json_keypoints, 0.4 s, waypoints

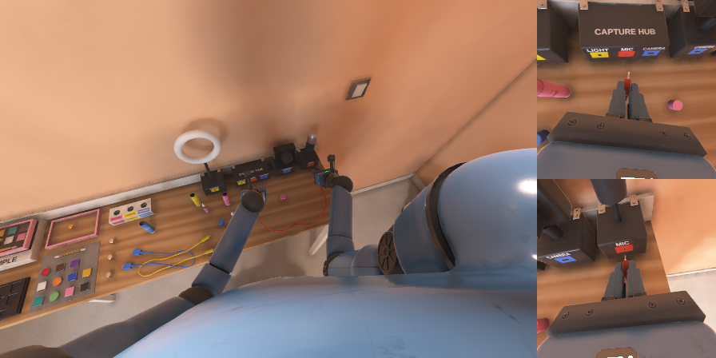R 556 -402 849, 77 0 -64, 0 -100 0, 10. L 523 -94 871, 59 -15 -79, -25 -97 0, 11. Base. Camera 96 -21 1656, 51 -16 -85, -30 -95 0
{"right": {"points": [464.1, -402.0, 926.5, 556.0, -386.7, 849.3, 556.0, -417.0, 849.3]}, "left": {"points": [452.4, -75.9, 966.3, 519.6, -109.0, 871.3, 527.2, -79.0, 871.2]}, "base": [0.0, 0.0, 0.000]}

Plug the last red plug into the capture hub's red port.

{"right": {"points": [480.5, -401.9, 923.8, 572.4, -391.8, 846.6, 572.4, -412.0, 846.6]}, "left": {"points": [451.9, -75.8, 965.9, 520.4, -103.6, 870.9, 525.3, -84.2, 870.8]}, "base": [0.1, -0.1, 0.000]}
